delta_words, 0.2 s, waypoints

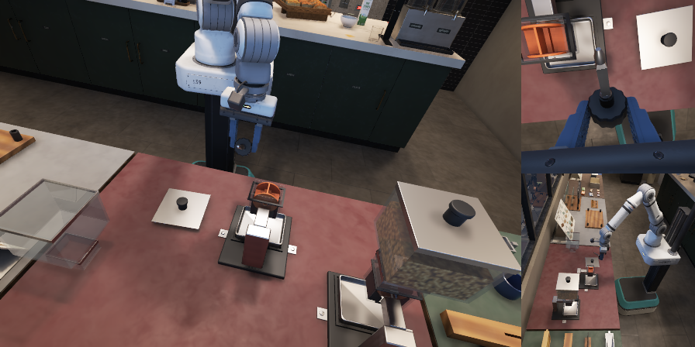R 5 356 506, -2 100 -2, -98 -2 19, 41. Camera 577, 8 66 75, 99 -12 0

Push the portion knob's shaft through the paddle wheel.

R right 26 down 20 away 21 tipaway 15 cw 1 tipright 1 close 5
